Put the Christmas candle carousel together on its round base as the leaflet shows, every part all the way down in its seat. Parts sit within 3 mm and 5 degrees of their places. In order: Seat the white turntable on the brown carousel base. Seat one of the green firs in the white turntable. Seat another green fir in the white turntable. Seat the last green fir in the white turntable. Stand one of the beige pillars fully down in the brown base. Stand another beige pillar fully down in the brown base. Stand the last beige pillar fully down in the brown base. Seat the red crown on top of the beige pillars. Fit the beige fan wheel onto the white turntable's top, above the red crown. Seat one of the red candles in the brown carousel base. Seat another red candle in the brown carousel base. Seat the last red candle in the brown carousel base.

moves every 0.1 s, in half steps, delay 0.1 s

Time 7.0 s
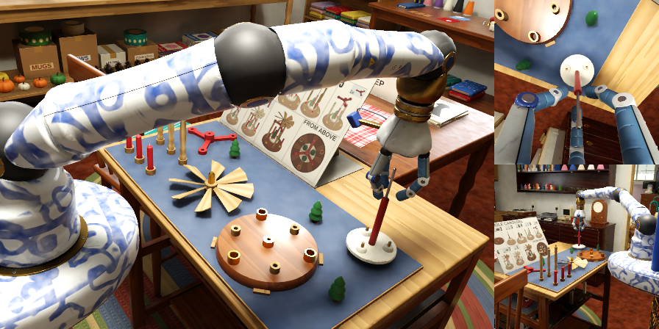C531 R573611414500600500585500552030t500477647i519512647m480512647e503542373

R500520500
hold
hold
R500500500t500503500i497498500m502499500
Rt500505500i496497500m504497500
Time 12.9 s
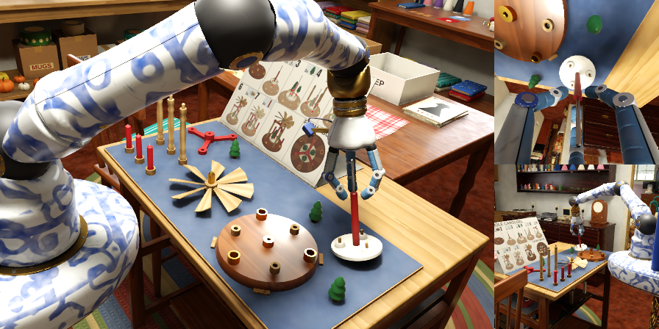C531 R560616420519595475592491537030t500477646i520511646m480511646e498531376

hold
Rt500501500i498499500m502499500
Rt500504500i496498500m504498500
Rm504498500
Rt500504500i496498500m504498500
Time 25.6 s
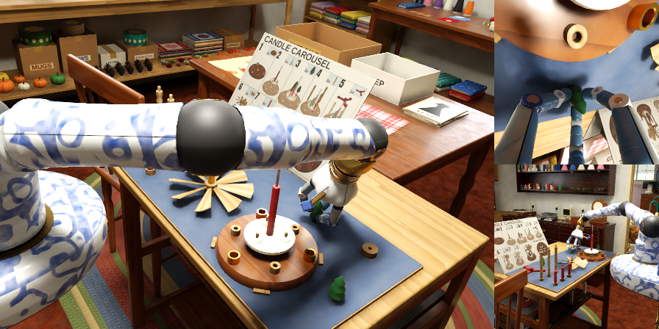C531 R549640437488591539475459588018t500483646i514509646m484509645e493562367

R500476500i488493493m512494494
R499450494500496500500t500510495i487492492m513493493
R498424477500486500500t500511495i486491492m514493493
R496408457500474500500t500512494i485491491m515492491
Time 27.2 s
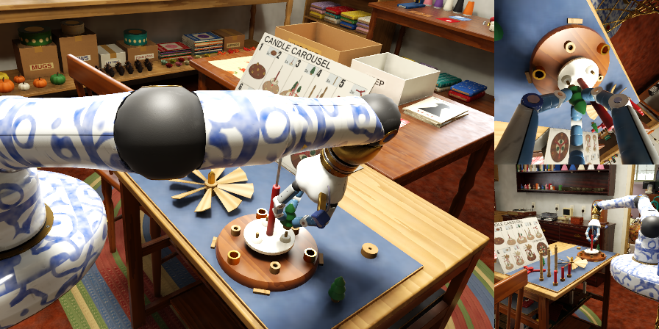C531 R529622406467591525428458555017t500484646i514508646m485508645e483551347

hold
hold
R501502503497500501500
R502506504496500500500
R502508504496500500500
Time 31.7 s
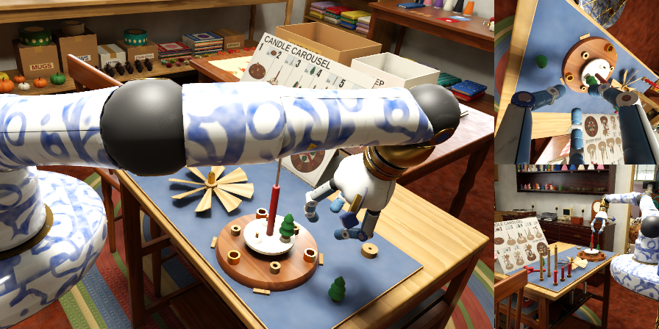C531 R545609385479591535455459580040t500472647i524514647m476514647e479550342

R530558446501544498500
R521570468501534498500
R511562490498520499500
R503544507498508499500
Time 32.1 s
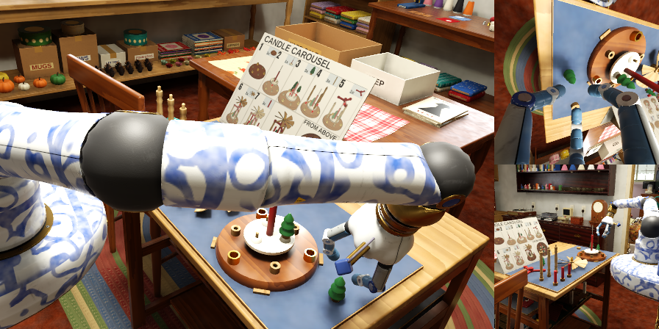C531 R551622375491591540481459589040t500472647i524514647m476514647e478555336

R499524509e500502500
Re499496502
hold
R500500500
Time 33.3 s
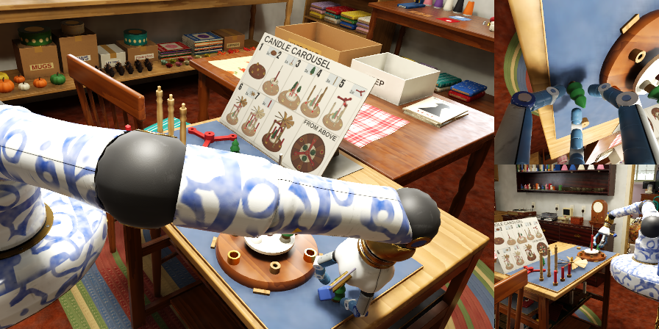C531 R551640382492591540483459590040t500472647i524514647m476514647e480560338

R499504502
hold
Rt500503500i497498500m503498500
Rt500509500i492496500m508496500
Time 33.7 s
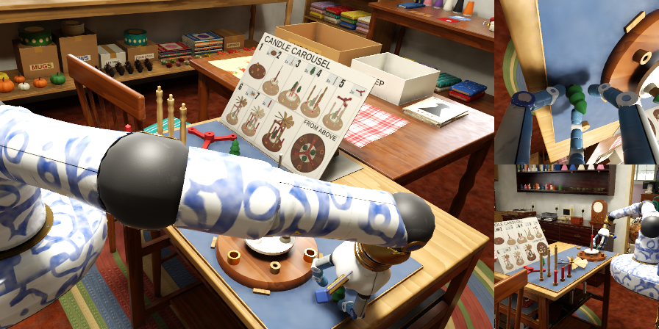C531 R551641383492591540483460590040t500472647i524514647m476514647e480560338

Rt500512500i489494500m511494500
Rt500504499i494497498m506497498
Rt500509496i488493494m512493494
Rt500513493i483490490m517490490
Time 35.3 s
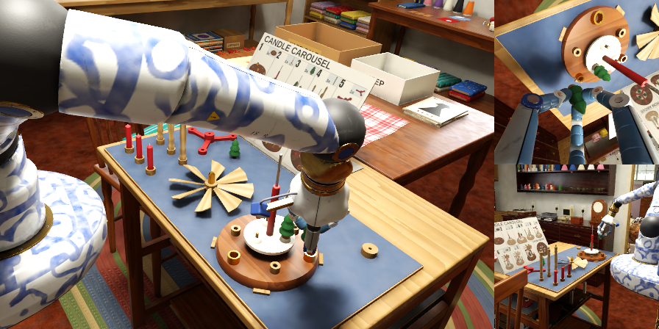C531 R530610389513592537526461588017t500483646i514509645m486509645e453522334

R413484551502548501500
R430506557502544501500
R449522557501538503500i486490492m514490492
R474540552501526503500
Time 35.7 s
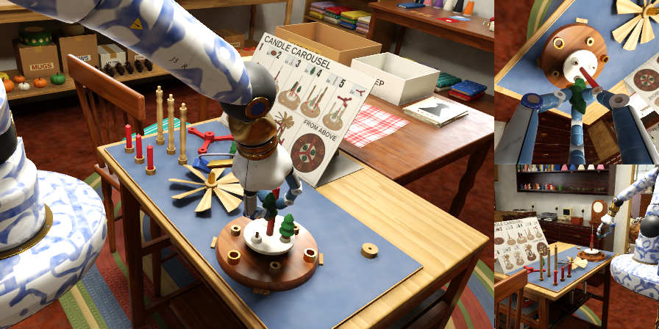C531 R514612402525592530556461573017t500483646i514508645m486508645e442506349

R493552541500516500500
R500550522500508500500
R500540507
R500522500
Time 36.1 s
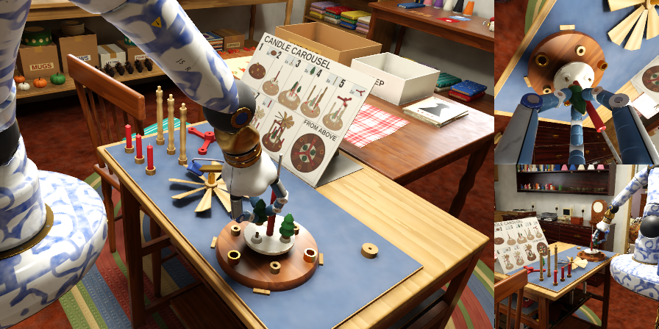C531 R514621406526592529560461570017t500483646i514508645m486508645e449506356

hold
hold
hold
R500502500
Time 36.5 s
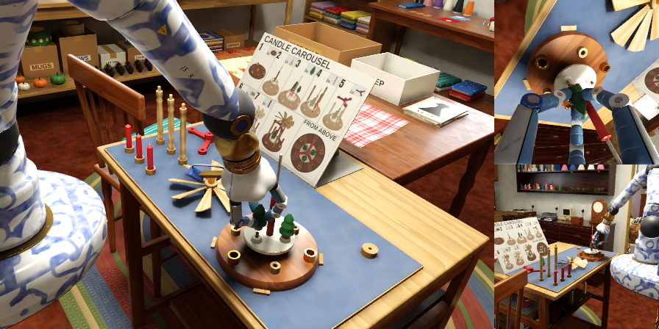C531 R514622406526592529560461570017t500483646i514508645m486508645e450506356

R498504499499500502500
R498508496498500503500
R499508497498500503500
R500510500
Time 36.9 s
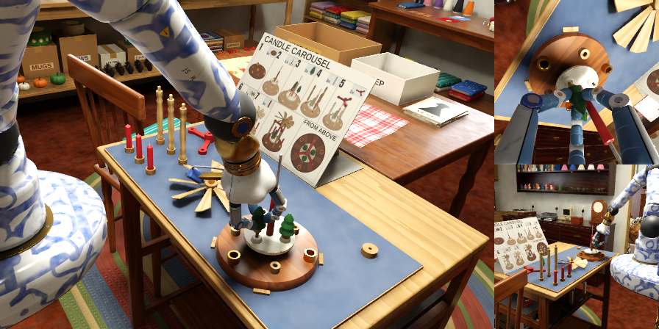C531 R514623405524593528561463570017t500483646i514508645m486508645e451507357

R500510500
R500508500
R498508499t500514493i487490493m513490493
R500510500
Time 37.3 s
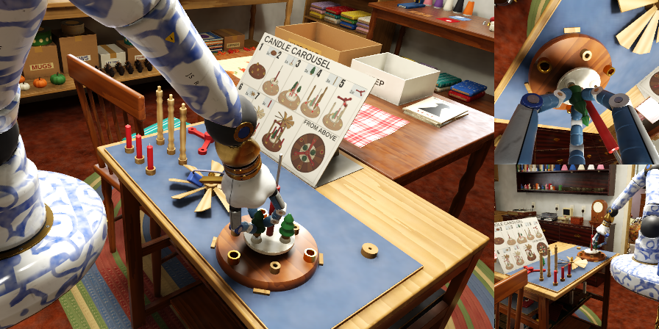C531 R514626405524593528561463571017t500483646i515508645m486508645e453508357

R500510500
R500508500
R498506499
hold
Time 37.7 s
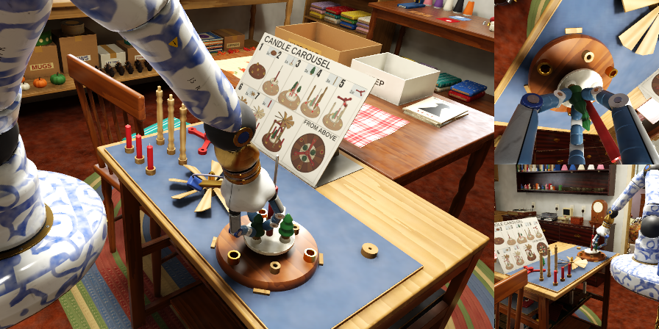C531 R514627405524593528561463570017t500483646i515508646m486508646e454508357

hold
R502500501
hold
hold
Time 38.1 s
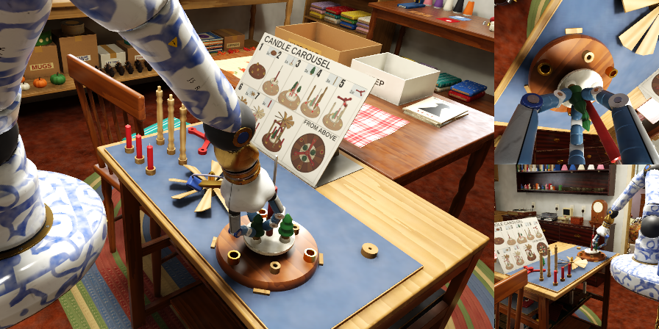C531 R514627405524593528561463570017t500483646i515508646m486508646e454508357

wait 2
Rm513489492
Rt500507497i493495497m507494497
Rt500501500i499500500m501500500
Rt500499500i501500500m499501500
Rt500498500i501501500m499501500
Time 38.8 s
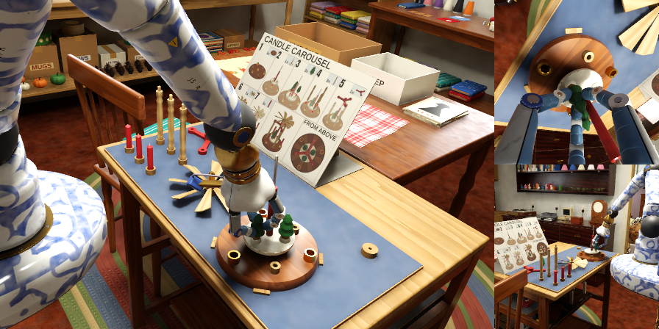C531 R514627405524593528561463570019t500482646i515509646m485509646e454508357

Rt500498500i502501500m498501500
Rt500497500i502501500m498501500
Rt500497499i503502499m497501499
Ri502501500
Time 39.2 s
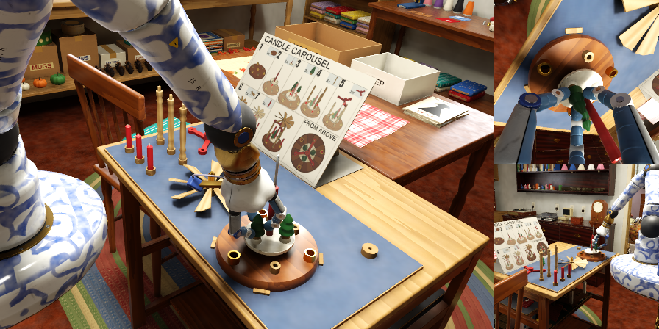C531 R514627405524593527561463570024t500479646i517510646m483510646e454508357

Rt500499500m498501500
Rt500499501i501501501
Rt500499501m499501501
Ri501501501m499501501
Rt500499500i501501500
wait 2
R493478493
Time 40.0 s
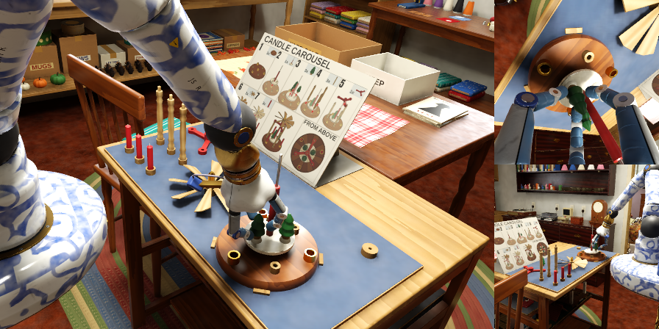C531 R514627405524593527561463570031t500476646i520512647m480512647e454508357

R487456487t500497500i503501500m497502500
R485442483t500496500i504502500m496502500
R483438486
R471426498502504501500m498501500
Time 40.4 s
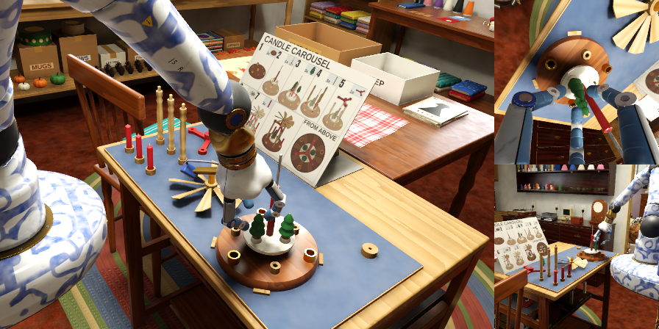C531 R511616402525593527561463570038t500473646i524514647m477513647e443503354

R456418517503508502500
R445420548504514505500
R442430575505520508500
R444444595505526508500
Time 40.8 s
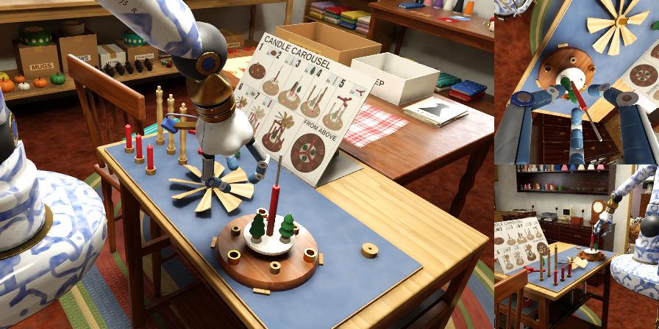C531 R500598412525593526569464563040t500472646i524514647m476514647e424495363

R449454605503530507500
R458462613501532506500
R465468620501534503500
R474478626499534502500
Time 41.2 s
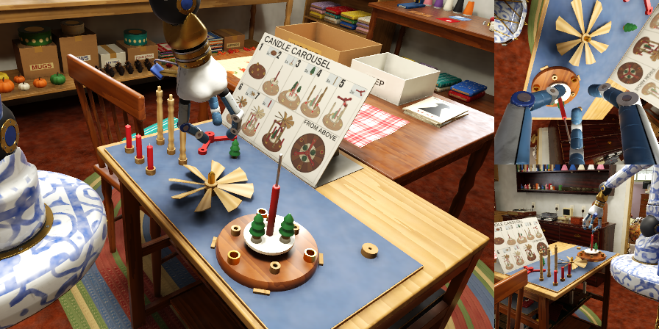C531 R491589439529594518585466541040t500472646i524514647m476514647e418492379

R480488627500532500500
R486502626499532497500
R488512626499532497500e488524630
R494528624499532497500
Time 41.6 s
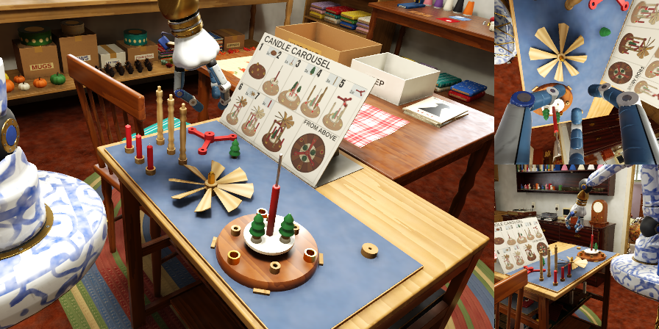C531 R488590462533594509591466522040t500472646i524514647m476514647e416494405

R497542619500532496500
R502558611502532494500
R506568606503532492500
R512580596503530492500
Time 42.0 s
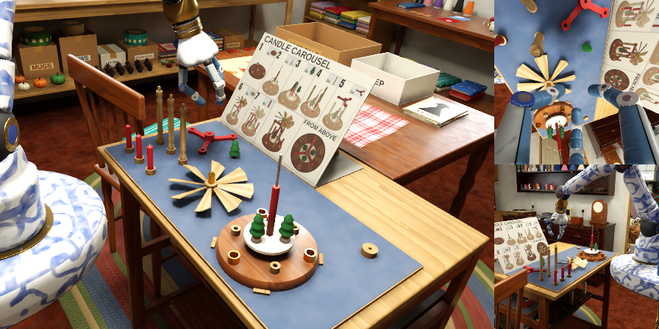C531 R489602486537593499593463499040t500472646i524514647m476514647e414509435

R515588584502524494500
R521590563503516495500
R525584542502510497500
R522566521
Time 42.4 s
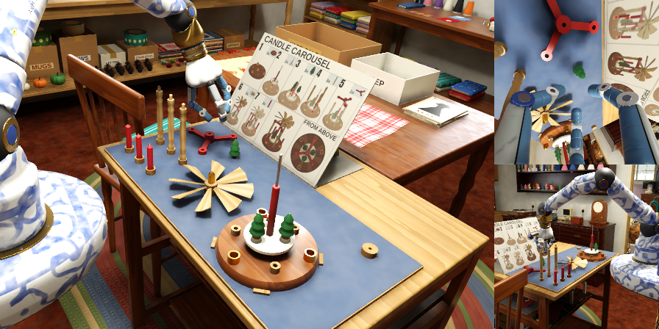C531 R493621500539592493591460486040t500472646i524514647m476514647e417527452

R520544506
R513520499
hold
hold
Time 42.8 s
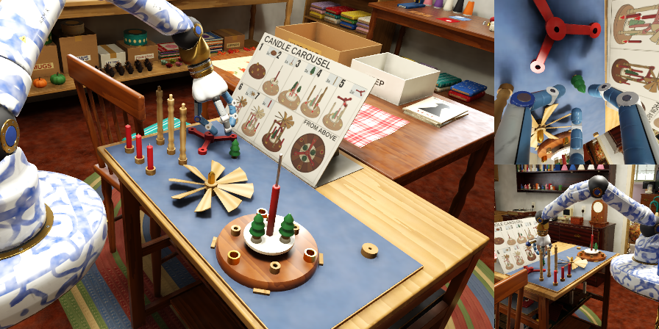C531 R496627501540592493590460486040t500472646i524514647m476514647e420531455

hold
R514518497501500498500
R527536491
R530546491
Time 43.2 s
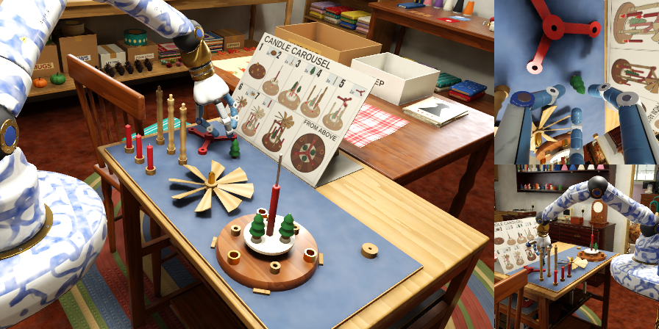C531 R499631500540591494590459486040t500472646i524514647m476514647e422533456

R525546495
R518540497
R514530497
R507514497
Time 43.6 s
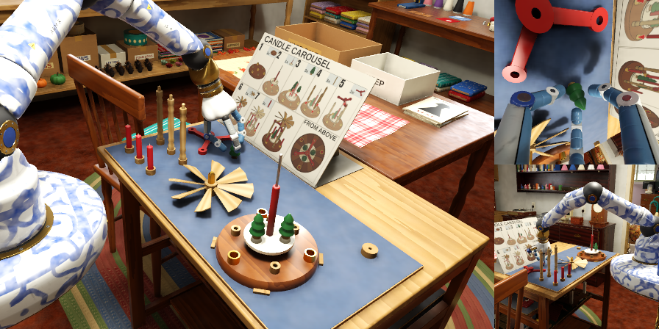C531 R503639499540591494590459486040t500472646i524514647m476514647e426539458

hold
hold
Rt500502500i498499500m503499500
Rt500508500i493496500m508496500
Rt500512500i490494500m511494500
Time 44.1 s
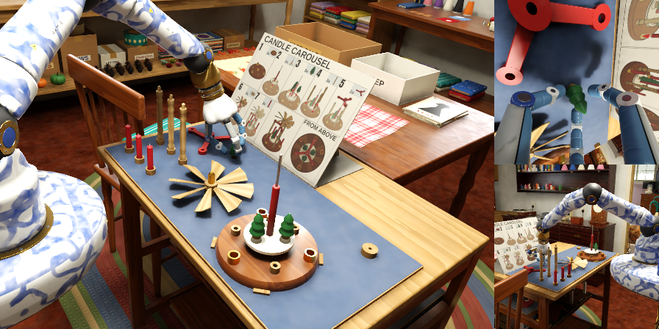C531 R503640499540591494590459486035t500475647i522513647m478513647e426539458

Rt500502499i498499499m502499499
Rt500506498i492495497m508495497
R500500500t500505498i492495497m508495497
Rt500507498i492495497m508495497
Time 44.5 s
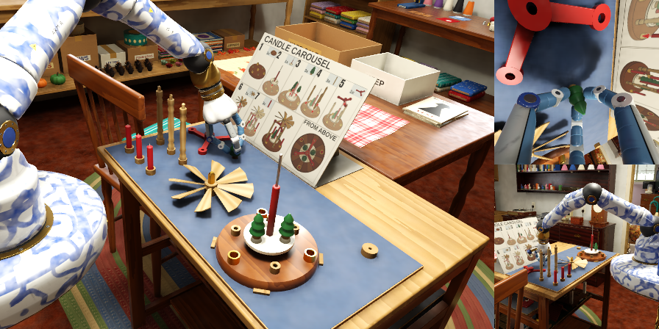C531 R503640499541591494590459486020t500482646i516509646m485509646e426539458

Ri492495496m508495496
Rt500506497i491495495m509495495
Rt500507497i490494495m510494495
Rt500508497i489494495m511494495
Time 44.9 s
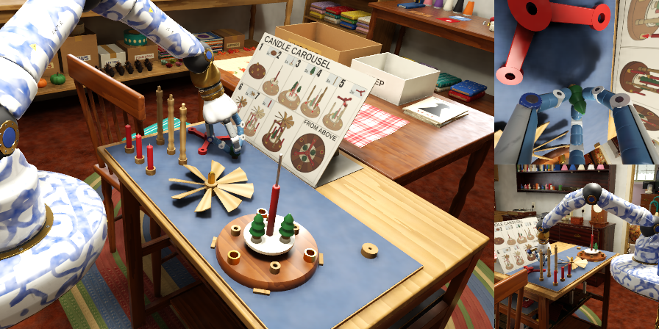C531 R503640499541591494590459486019t500483645i516509646m485508646e426539458

R500496500i488493494m512493494
R499474497t500509496i487493493m513493493
R502446489500502500500t500510495i486492492m514492492
R509422463500512500500
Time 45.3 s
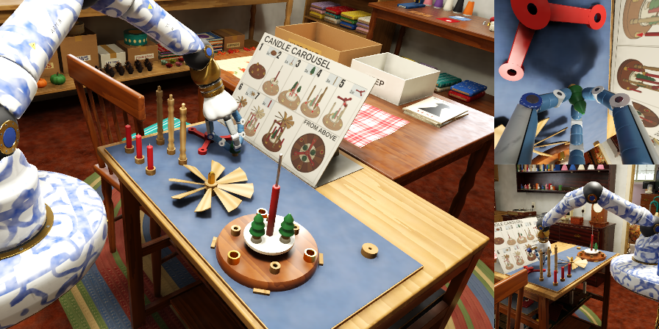C531 R504632497540591493590459484018t500483645i515509645m486508646e425535456

R515412436499524502500t500512494i484491491m516491490
R520418413499538502500
R526428400499550502500
R526440393498556503500
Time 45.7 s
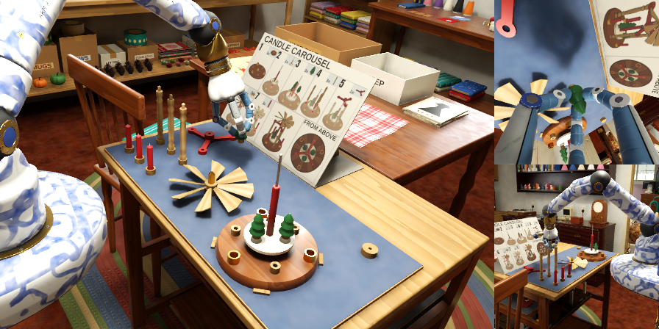C531 R507617481537592484584460462018t500483645i515509645m486508645e424524449

R527450387500558504500
R529462385501556503500e515484484
R531470382498556503500
R530478379498556503500
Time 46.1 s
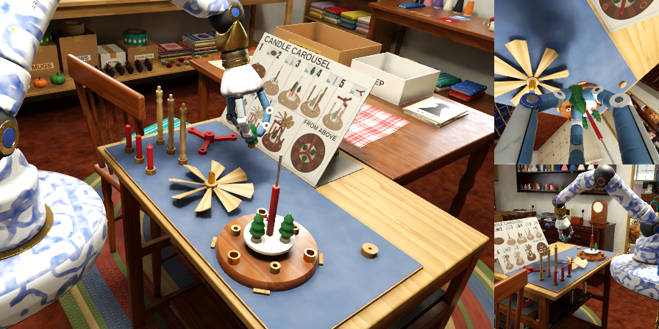C531 R513608456525593472562462431018t500483645i515509645m486508645e427519444

R530490376499556502500
R530508379499554502500
R528526382501552503500
R525548402501538503500
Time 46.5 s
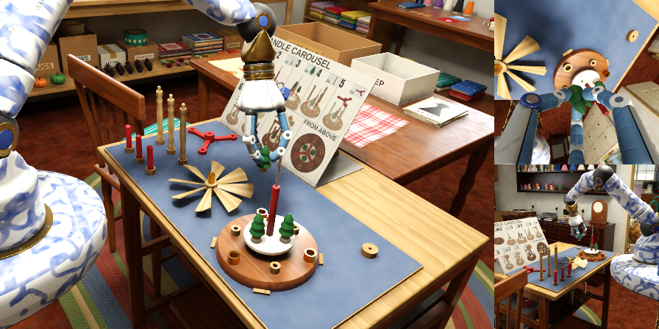C531 R518609429510593465530464412018t500483645i515509645m486508645e437519441

R517562425500522500500
R509558460
R503544485500502500500
R499524497
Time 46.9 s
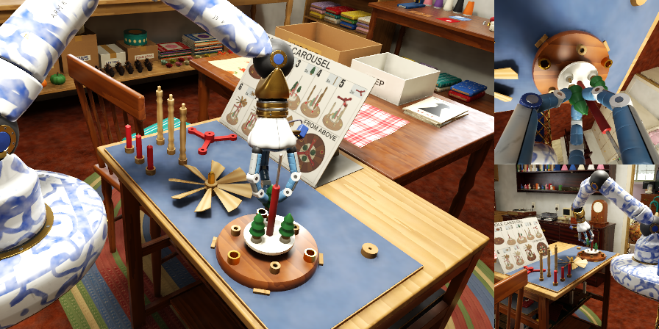C531 R520621419506593464521464409018t500483645i515509645m486508645e445524442

hold
R499500502
hold
hold
R500500500500500496500
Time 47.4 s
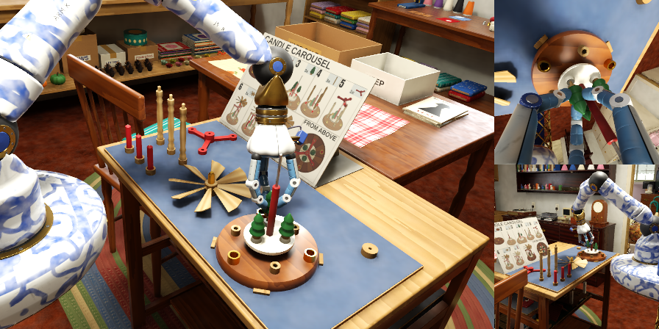C531 R520622419506593465521464409018t500483645i515509645m486508645e445525442

R500500500502500494500
R500504500
R500508500
R500510500
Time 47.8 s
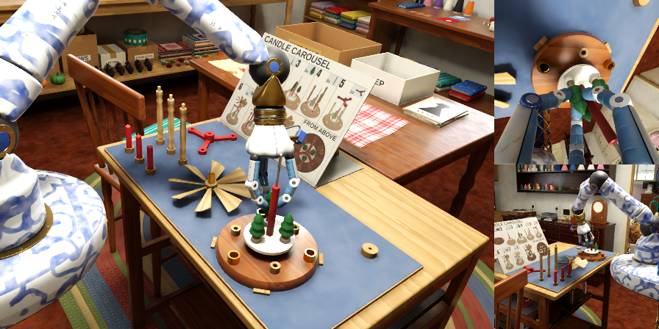C531 R520623419508593465520464409018t500483645i515509645m486508645e444525442

R500510500
R500510500
R500510500m516492491
R498508499
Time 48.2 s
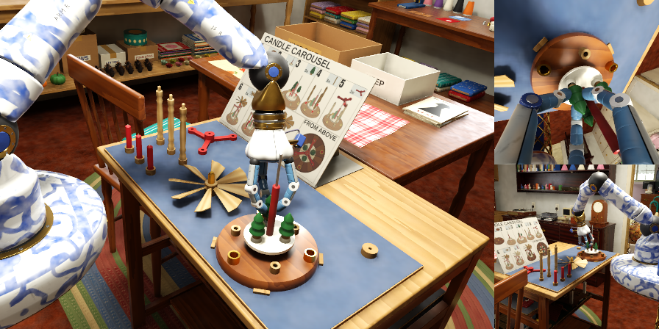C531 R520625419508593465520464409018t500483645i515509645m486508645e445526443

R498508499
hold
R500502500
hold
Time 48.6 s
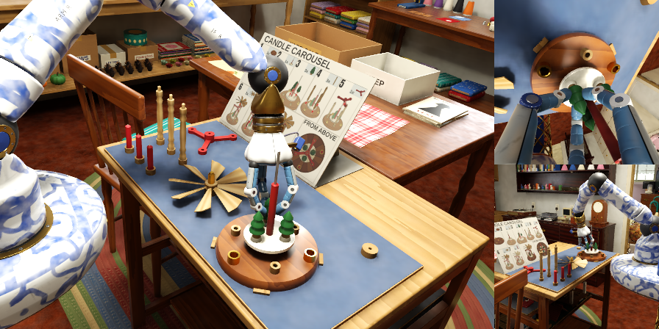C531 R520627419508593465520464409018t500483645i515509645m486508645e445526443

hold
R498502499
R497502498t500509496i487493494m512494494
R497502498t500503499i496498498m504498498
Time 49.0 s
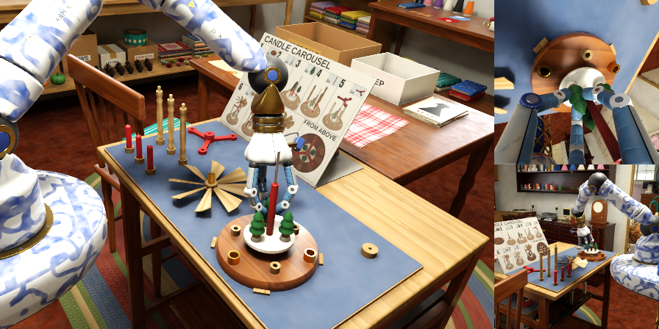C531 R520627419509593465520464409018t500483645i516509645m486508645e445526443

Rt500499500i501500500m499500500
Rt500499500i501501500m499501500
Rt500498500i501501500m499501500
Rt500498500i501501500m498501500
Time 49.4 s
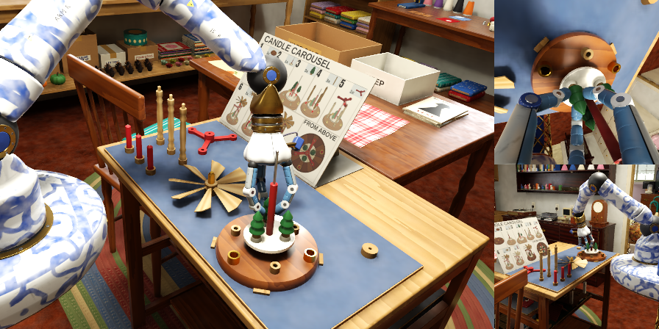C531 R520627419509593465520464409022t500481646i518510646m485509646e445526443

Rt500497500i502501500m498501500
hold
hold
hold
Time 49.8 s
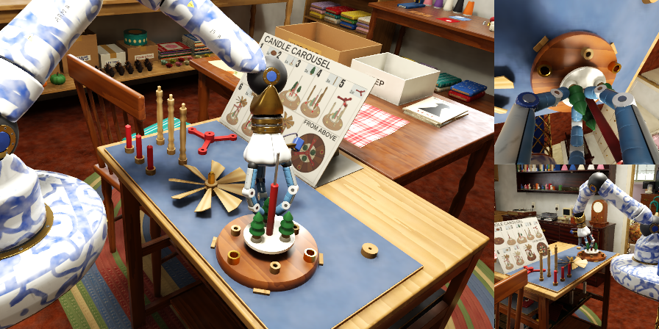C531 R520627419508593465520464409026t500478646i519511646m483510646e445526443

Rt500501500
hold
hold
R497478508
R496456517t500501500i499499500m501500500
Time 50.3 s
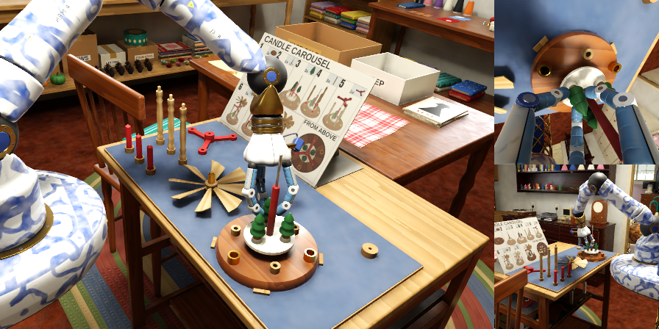C531 R520626419508593465520464409026t500479646i520511646m483511646e444525443

R490446522t500499500m499500500
R484444532i500500501m498501500
R468446553502498501500t500498501
R448452574503498502500m498501501
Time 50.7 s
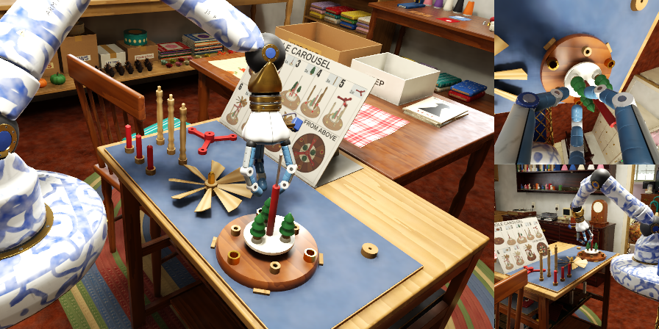C531 R517615425509594466520465409027t500479646i519511646m482511646e437520441

R435456587507494504500i500501500
R430458591508492505500t500499500
R429458592510490506500e450480492
R429460592512488508500e456482491
